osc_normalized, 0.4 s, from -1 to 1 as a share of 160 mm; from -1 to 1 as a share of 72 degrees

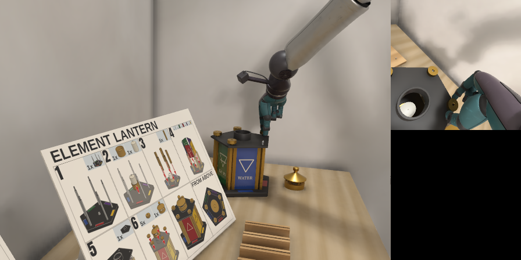R 451 -284 967, 0 0 -100, 20 -98 0, 16, tips 15 22 124, 15 61 127, 7 45 71, -10 42 63, -21 41 57. Base. Camera 432 821 1255, 20 -94 -26, -98 -21 3

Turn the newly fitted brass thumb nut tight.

[-0.001, 0.002, 0.001, 0.000, 0.000, 0.000, 0.78, -0.105, 0.045, 0.003, 0.102, -0.040, 0.003, 0.000, 0.000, 0.000, 0.000, 0.000, 0.007, 0.000, 0.000, 0.000, 0.000, 0.000, 0.000]
